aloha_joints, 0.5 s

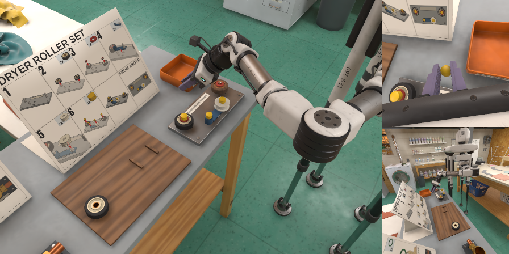R joints -2 95 91 119 124 67 -69, 550 -485 77, 35 -56 -75, -84 -54 1, 20. Torso joints 610. Base. Camera 1085 114 763, -46 -49 -74, -73 68 1
[-0.036, 1.663, 1.589, 2.071, 2.162, 1.171, -1.197, 0.18, 0.610, 0.000, 0.000, 0.000]

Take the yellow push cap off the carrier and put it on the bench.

[-0.016, 1.574, 1.694, 2.008, 2.297, 1.119, -1.221, 0.00, 0.610, 0.000, 0.000, 0.000]
